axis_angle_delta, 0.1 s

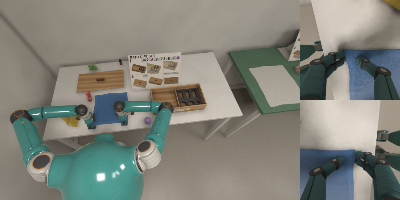R 364 -87 21, 1 0 -100, -100 1 -1, 28, tips 0 -23 146, 12 22 147, -12 22 147. L 366 150 19, 0 0 -100, 100 -10 0, 28, tips 0 23 146, 12 -22 146, -12 -22 146. Base. Camera -107 -244 1101, 50 -5 -86, -12 -99 -2

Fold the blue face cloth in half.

right position: 0.0 0.0 -0.3; thumb: 0.0 0.0 0.0; index: 0.0 0.0 0.0; middle: 0.0 0.0 0.0
left position: 0.0 0.0 -0.2; rotation: 0.21 0.79 0.58 0.2; gripper: 2.8; thumb: 0.0 -0.1 0.0; index: 0.0 0.0 0.0; middle: 0.0 0.0 0.0
base: 0.0 0.0 0.0
